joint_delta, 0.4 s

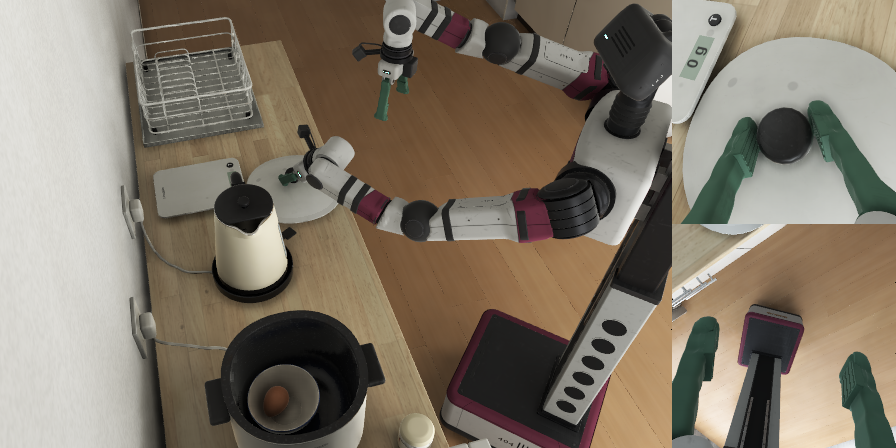R joints 108 2 15 -156 116 -154, 526 37 254, 0 0 -100, 0 -100 0, 100. L joints 58 21 46 -150 61 -15, 715 177 55, 67 -17 -72, -26 -97 0, 41. Torso joints 691. Camera 77 1122 1126, 32 -59 -74, -87 -49 1

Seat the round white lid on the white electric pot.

R485499535500518508500 L509510539498544519491
